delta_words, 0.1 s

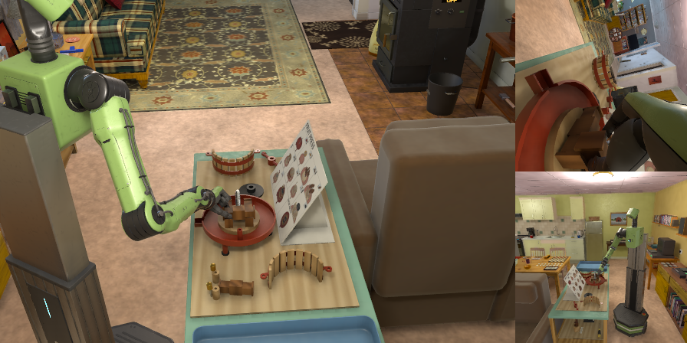R -116 1144 1427, 60 79 14, -12 -8 99, 11, tips 15 28 124, 15 64 125, 7 45 63, -10 43 56. Base. Camera 1292, -1 57 82, 100 1 0

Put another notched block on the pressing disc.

R down 1 away 1 tipright 1 close 11t506543479i509458476r500500500 B500500500
